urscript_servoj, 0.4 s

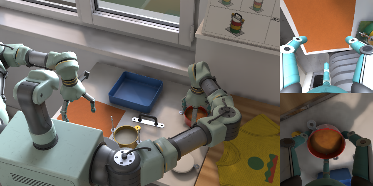R joints 83 45 -90 78 -125 102 59, 569 -322 30, 0 0 -100, -56 83 0, 89, tips 0 -53 147, 45 26 147, -45 25 147. L joints 94 35 -87 127 -121 112 -19, 381 121 129, 0 0 -100, 27 -96 0, 112, tips 0 64 147, 56 -32 147, -55 -32 147. Torso joints 266. Base. Camera -486 -473 1205, 67 25 -70, 31 -95 -4
servoj([1.4550, 0.7768, -1.5736, 1.3695, -2.1867, 1.7744, 1.0238]) # right
rq_move(95) # right
set_thumb([0.000, -0.053, 0.147]) # right
set_index([0.045, 0.026, 0.147]) # right
set_middle([-0.045, 0.025, 0.147]) # right
servoj([1.6417, 0.6080, -1.5241, 2.2100, -2.1140, 1.9588, -0.3298]) # left
rq_move(54) # left
set_thumb([0.000, 0.064, 0.147]) # left
set_index([0.056, -0.032, 0.147]) # left
set_middle([-0.055, -0.032, 0.147]) # left
set_torso([0.266])
set_base([0.000, 0.000, 0.0000])

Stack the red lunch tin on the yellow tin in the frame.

servoj([1.5800, 0.8024, -1.5557, 1.5984, -2.1927, 1.9358, 1.2116]) # right
rq_move(122) # right
set_thumb([0.000, -0.037, 0.145]) # right
set_index([0.024, 0.014, 0.143]) # right
set_middle([-0.023, 0.013, 0.143]) # right
servoj([1.6417, 0.6084, -1.5238, 2.2113, -2.1142, 1.9589, -0.3290]) # left
rq_move(53) # left
set_middle([-0.056, -0.032, 0.147]) # left
set_base([0.000, 0.000, 0.0002])
